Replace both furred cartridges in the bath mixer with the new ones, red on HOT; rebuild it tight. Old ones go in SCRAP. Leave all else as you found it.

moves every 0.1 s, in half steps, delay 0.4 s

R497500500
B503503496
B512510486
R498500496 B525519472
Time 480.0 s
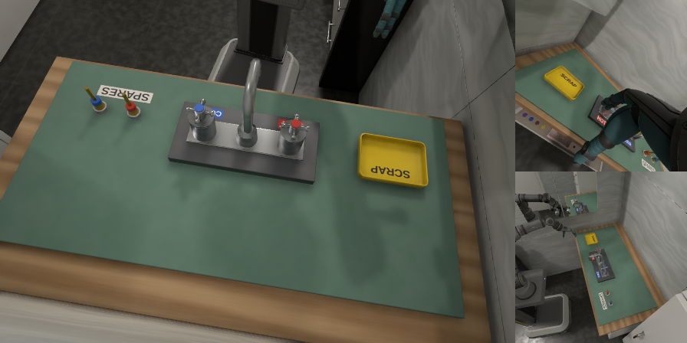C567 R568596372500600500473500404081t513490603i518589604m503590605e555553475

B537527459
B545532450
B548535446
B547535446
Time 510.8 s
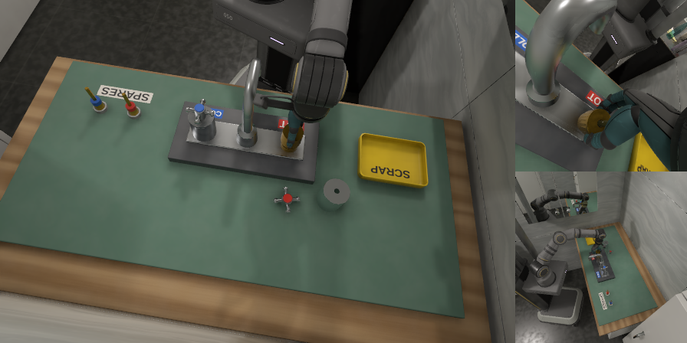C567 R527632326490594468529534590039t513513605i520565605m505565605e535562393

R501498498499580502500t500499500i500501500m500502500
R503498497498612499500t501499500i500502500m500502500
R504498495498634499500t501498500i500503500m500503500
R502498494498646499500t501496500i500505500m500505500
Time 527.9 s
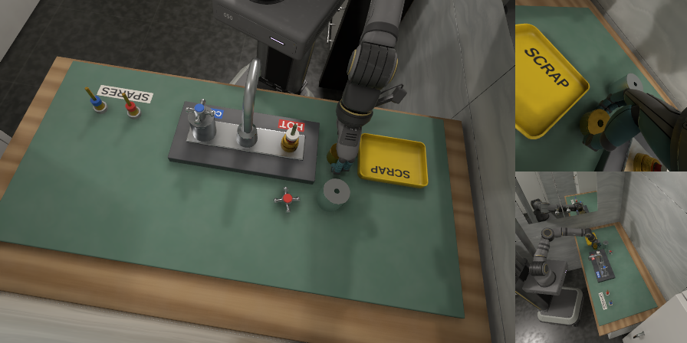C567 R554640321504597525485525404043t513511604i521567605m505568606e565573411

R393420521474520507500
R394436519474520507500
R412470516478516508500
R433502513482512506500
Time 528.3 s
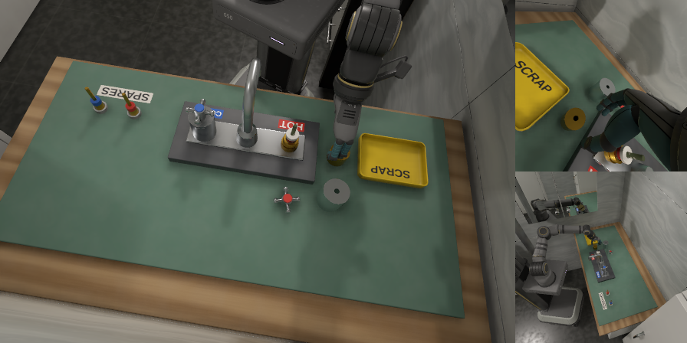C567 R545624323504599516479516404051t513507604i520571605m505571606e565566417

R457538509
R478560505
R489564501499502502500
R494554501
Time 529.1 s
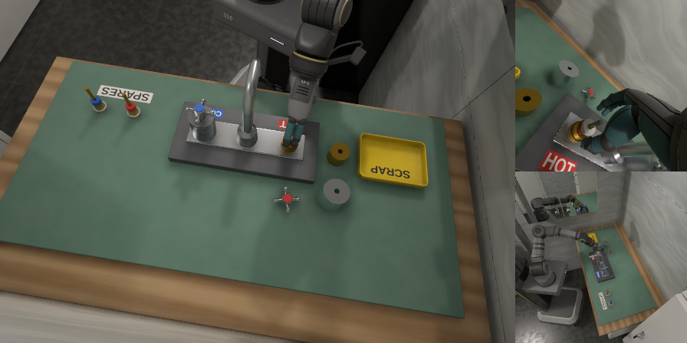C567 R527626325500600500468500405052t513507604i520571605m505571606e565563420

hold
hold
R500500500t500504500i500497500m500497500
R500500500500498500500t500506500i500495500m500495500
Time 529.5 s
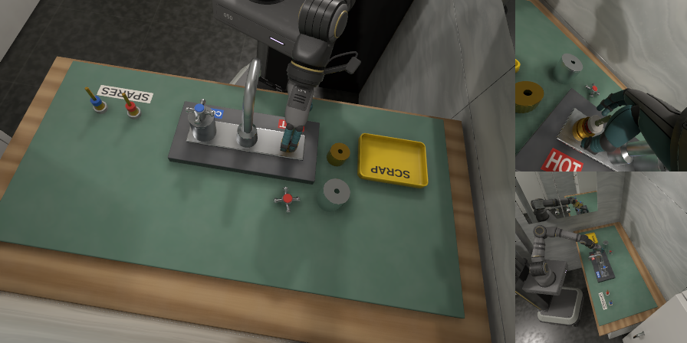C567 R527630325500600500468500405052t513507604i520571605m505571606e565564420

Ri500495500m500495500
Rt500505500i500495500m500494499
Rt499504500i500495500m500494499
Rt499504500i500495500m500495500
Rt500504500i500495500m500496500
Rt500504500i500495500m500496500
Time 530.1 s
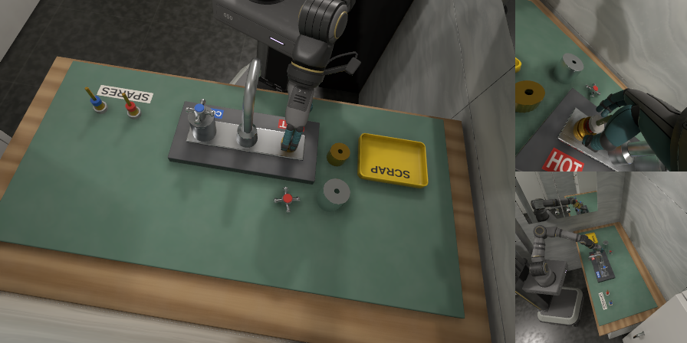C567 R527630326500600500468500405042t513512604i520566605m505567606e565564420

Rt500504500i500495500m500495500
Rt500504500i500495500m500495500
Rt500504500i500495500m500495500
Rt500504500i500495500m500495500
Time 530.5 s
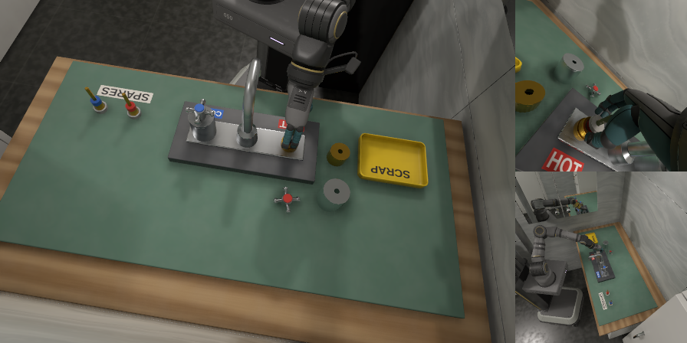C567 R527630326500600500468500405031t513517604i520560605m505561605e565564420

Rt500501500i500499500m500499500
R499500502t500504499i500498499m500498499
Rt501509498i499496499m500496498
R499496502t501511497i499495498
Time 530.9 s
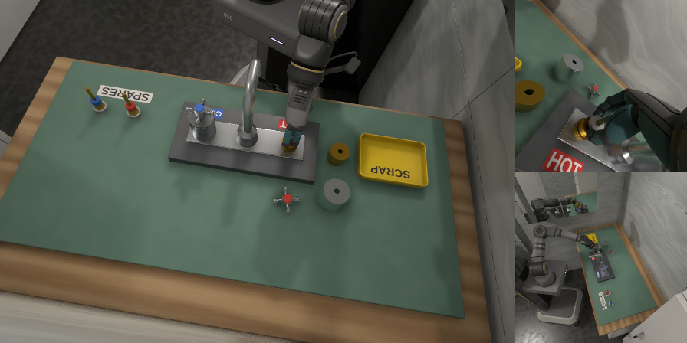C567 R527630325500600500468500405022t513520605i520554606m505555606e565564420

R499476502m500495498
R497450500500502500500t501511498i499494499m500493498
R497418500i499493499
R493396497t500510498
R480402484500502500500
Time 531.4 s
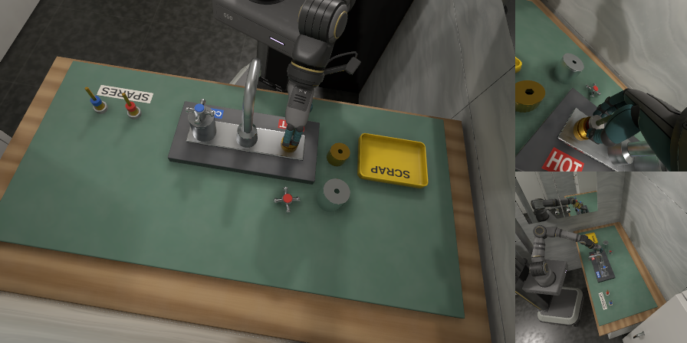C567 R527630326500600500468500405020t513522604i520554605m505555605e565564420

R459424464500504500500
R428460436500506500500e460504426
R400488416500508500500e444514401
R382508420498508499500e434518397
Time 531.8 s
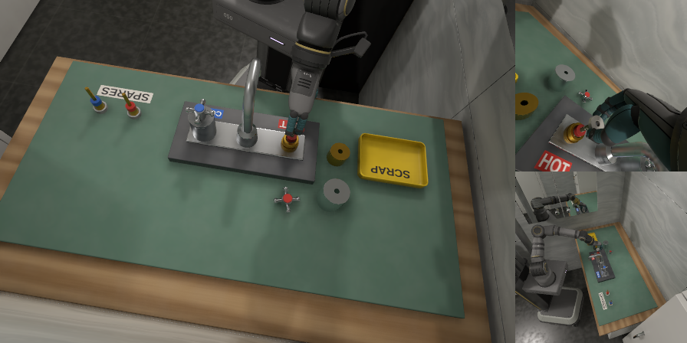C567 R526615325500600500468500405020t513521605i520553606m505555605e564560422

R376514437498508499500
R368516475498508499500
R362516509498510499500
R351518541500510500500
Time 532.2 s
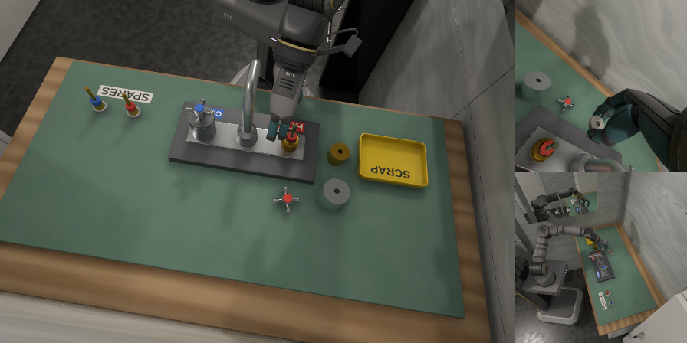C567 R513611314500600500464500407020t513521605i520553606m505555605e556562408

R344518561500510500500
R342518577500510500500
R343518589499512502500e438472488
R347520600500512500500e435474491
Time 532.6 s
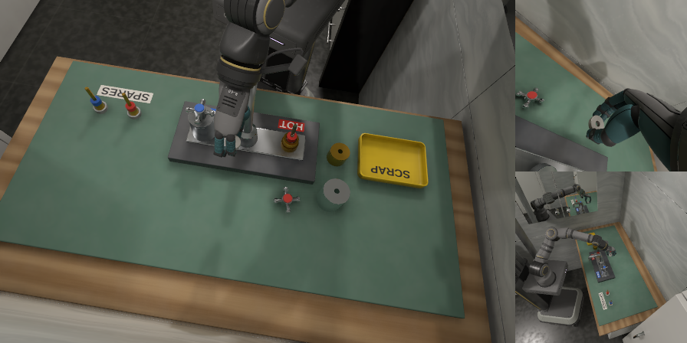C567 R491614312501600500459500409020t513521605i520553606m505555605e546561400

R350520605500512500500e432478491
R356518607500512500500
R369518604500510500500
R392514588502508501500
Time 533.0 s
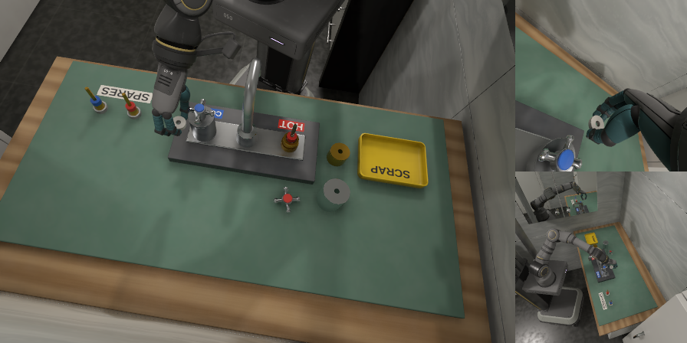C567 R466617325500600500454500411020t513521605i520553606m505555605e535556398

R421510565502506501500
R453506539
R478502518500502500500
Rt502511497
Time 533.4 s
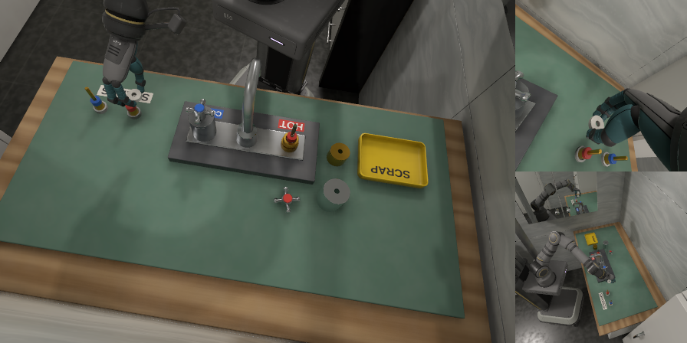C567 R444620342501600500449500414020t512521605i520553606m505555605e523552397

R499500502
hold
hold
R498520499
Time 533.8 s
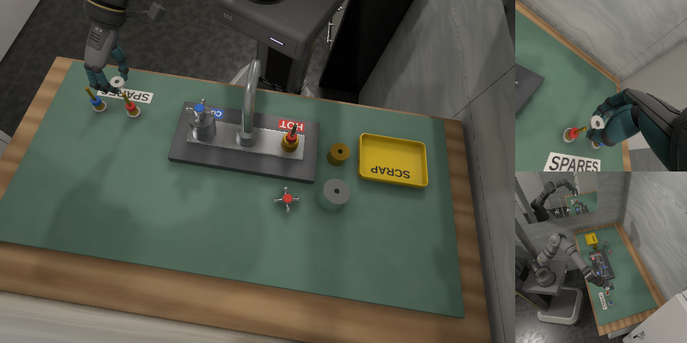C567 R438621347500600500447500415020t513521605i520553606m505555605e520552396

R500540497
R498548499
R500542500
R499536502
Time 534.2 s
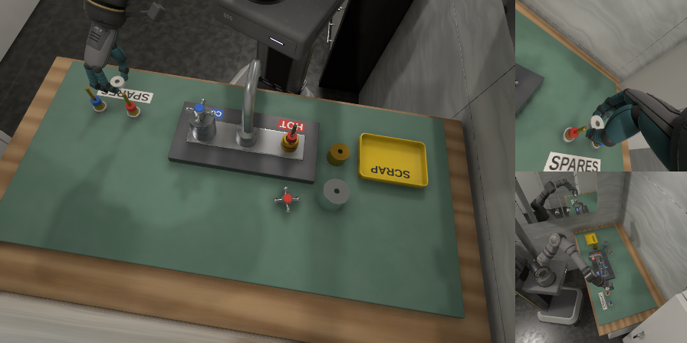C567 R438621347500600500447500415020t513521604i520553606m505554605e520552396

R500538500
R500544500
R499548502
R499542502
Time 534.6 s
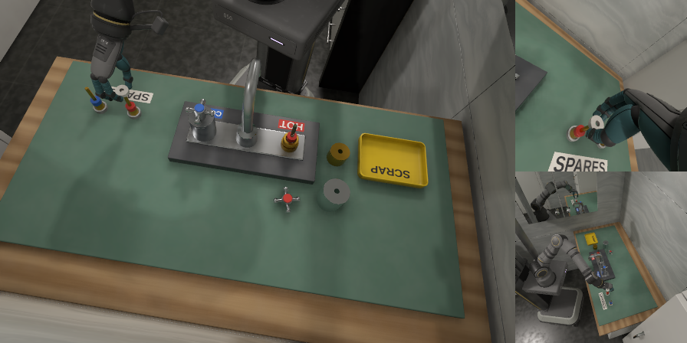C567 R438628347500600500447500415020t513521604i520553606m505554605e518554394

R500532500
R498520499
Rt500511497m500495498
hold
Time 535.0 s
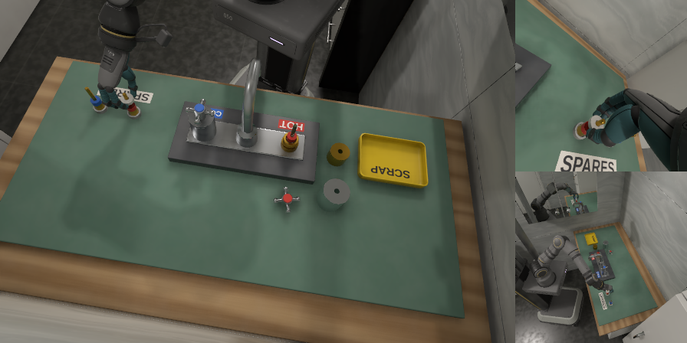C567 R438636347500600500447500415020t513521604i520553606m505554605e517556392

hold
Rt500509498i500496498m500496498
Rt500503500i500499500m500499500
Rt500499500i500501500m500501500
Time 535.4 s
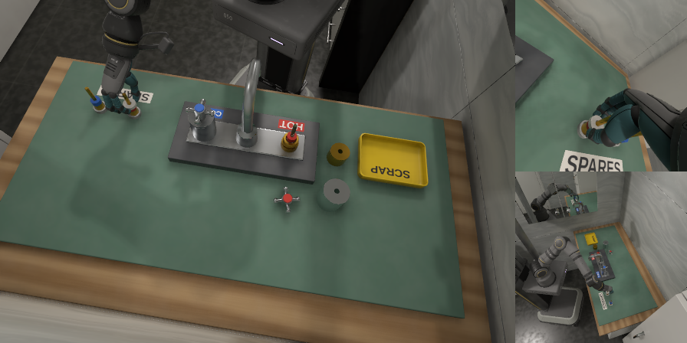C567 R438638347500600500447500415020t513521604i520553606m505554605e516558392

R499496502i499501500m500501500
R499484502t501498500i500502500m500502500
R499466502t501498500i500503500m500502500
R500442500t500495500i500507500m500506500
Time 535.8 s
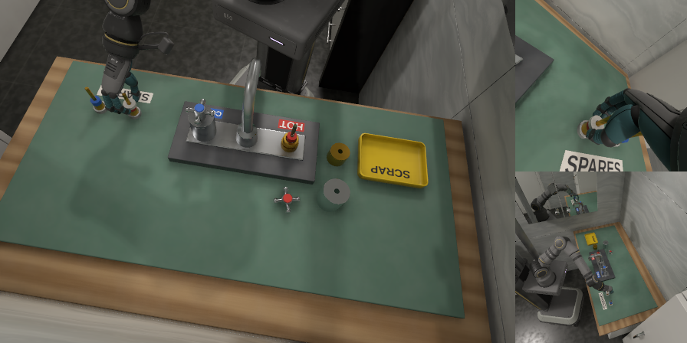C567 R438638347500600500447500415022t513520605i520554606m505555606e516558392

R503424497t500495500i500509500m500507500
R520418482t500497500i500506500
R542424464500498500500t500499500
R576440438499494502500
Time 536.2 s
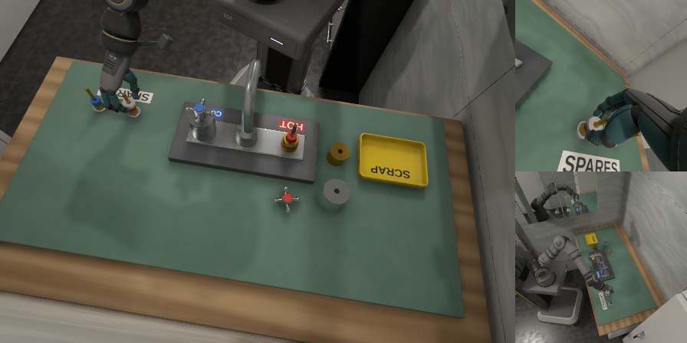C567 R438634347500600500447500415028t513517605i520558606m505559606e517556393

R604456417499492502500
R626466402499490502500
R637474398497490500500
R645476398497488500500e575528507
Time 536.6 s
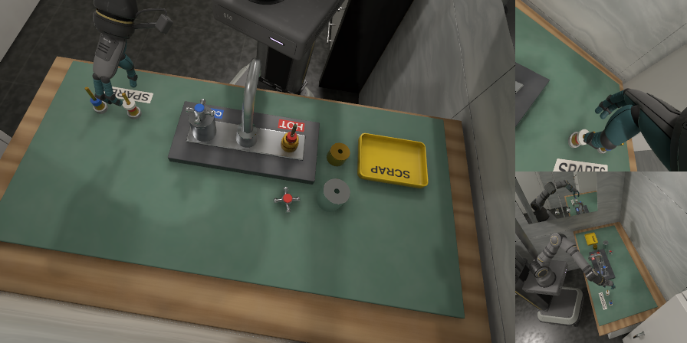C567 R444622342500600500448500414037t513514605i520564606m505564606e523553396

R649482405497488500500
R655486414498488499500
R657490424498488499500
R650492439498490499500
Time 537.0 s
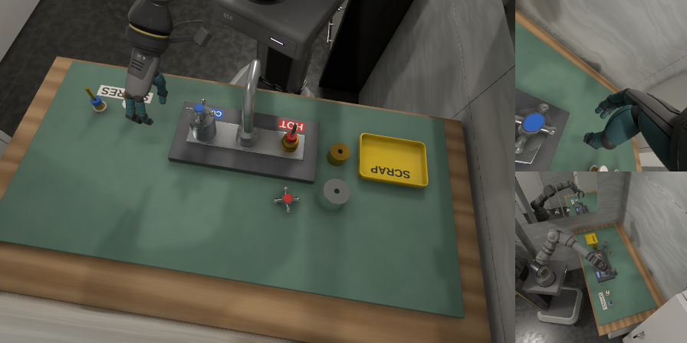C567 R465617326499600499453499412037t513514605i520564606m505564606e535555398

R641494457499490502500
R629496487497492500500
R621496519497492500500
R619496556498492499500e570494582
